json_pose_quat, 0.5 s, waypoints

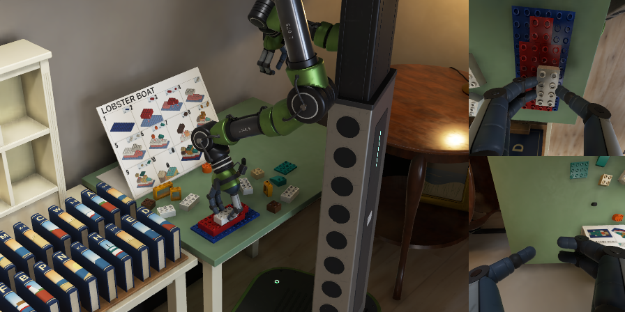R 260 -305 995, 0 0 -100, 26 97 0, 30, tips 0 -24 130, 12 23 131, -12 23 131. L 181 234 791, 3 -2 -100, -94 34 -4, 25, tips 0 21 144, 12 -21 146, -12 -21 146. Base. Camera -534 1718 1967, 36 -78 -51, -91 -42 1
{"right": {"position": [0.260, -0.305, 0.995], "rotation": [0.000, -0.129, -0.992, 0.002], "gripper": 0.030, "thumb": [0.000, -0.024, 0.130], "index": [0.012, 0.023, 0.131], "middle": [-0.012, 0.023, 0.131]}, "left": {"position": [0.181, 0.234, 0.791], "rotation": [0.006, -0.576, 0.817, -0.017], "gripper": 0.025, "thumb": [0.000, 0.021, 0.144], "index": [0.012, -0.021, 0.146], "middle": [-0.012, -0.021, 0.146]}, "base": [0.000, 0.000, 0.000]}

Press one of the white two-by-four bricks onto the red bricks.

{"right": {"position": [0.260, -0.306, 0.995], "thumb": [0.000, -0.024, 0.129], "middle": [-0.012, 0.023, 0.130]}, "left": {"position": [0.178, 0.234, 0.775], "gripper": 0.010, "thumb": [0.000, -0.007, 0.130], "index": [0.012, 0.002, 0.136], "middle": [-0.012, 0.003, 0.136]}}
